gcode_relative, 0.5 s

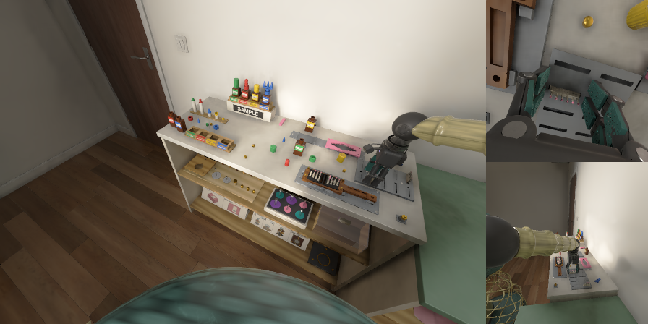R 690 -413 33, 1 1 -100, 94 -34 1, 62. Base. Head 10 45. Camera 130 12 592, 69 12 -71, 17 -99 0

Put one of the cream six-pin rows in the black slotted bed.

G91 G1 X-0.2 Y0.5 Z-0.5 A-0.4 B-0.1 C0.0 S38.0
